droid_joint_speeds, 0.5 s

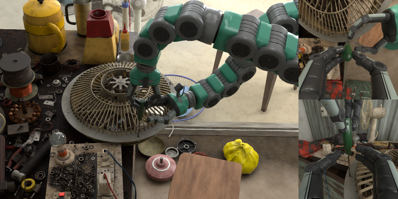R joints -19 20 -1 26 149 25 -82, 775 226 158, 64 77 3, 76 -64 3, 31, tips 0 -25 145, 12 23 147, -12 23 147. L joints -13 19 10 6 -11 32 17, 787 246 220, 7 1 -100, -92 -38 -7, 12, tips 0 15 145, 12 -15 146, -12 -14 146. Camera 435 1195 1163, 24 -70 -67, -94 -35 3

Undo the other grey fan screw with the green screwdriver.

[-0.14, 0.00, 0.15, -0.02, -0.15, -0.05, -0.04, 0.76, 0.000, 0.000, 0.000, 0.000, 0.000, 0.000, 0.000, 0.000, 0.000, -0.38, 0.07, 0.22, -0.15, -0.14, 0.11, 1.91, 1.00, 0.000, 0.000, 0.000, 0.000, 0.000, 0.000, 0.000, 0.000, 0.000]
